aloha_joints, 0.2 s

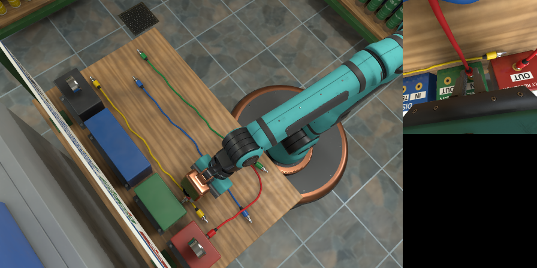R joints 17 -20 131 14 26 -19, 563 -133 48, 69 -11 -72, 15 99 0, 15. Camera 694 -75 990, -29 -16 -94, -67 74 8
[0.305, -0.356, 2.293, 0.249, 0.449, -0.334, 0.14]

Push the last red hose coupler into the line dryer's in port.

[0.303, -0.340, 2.283, 0.257, 0.437, -0.342, 0.00]
